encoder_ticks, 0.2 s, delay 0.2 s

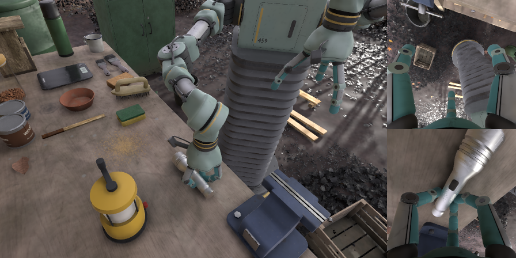R joints 78 21 -73 57 -144 114 39, 638 -193 903, 0 0 -100, -73 69 0, 18, tips 0 -30 146, 7 9 141, -6 9 141. L joints 119 17 -99 87 -99 111 -58, 491 44 1148, 0 0 -100, 0 -100 0, 142, tips 0 82 147, 71 -41 147, -71 -41 147. Torso joints 374. Camera 1009 -166 1450, -72 -11 -69, -18 98 3
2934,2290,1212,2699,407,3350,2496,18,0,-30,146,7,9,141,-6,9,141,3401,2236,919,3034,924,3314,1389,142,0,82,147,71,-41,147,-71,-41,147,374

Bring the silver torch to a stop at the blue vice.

2933,2291,1212,2700,407,3350,2497,26,0,-27,146,21,14,146,-20,14,146,3401,2236,919,3034,924,3314,1389,142,0,82,147,71,-41,147,-71,-41,147,374
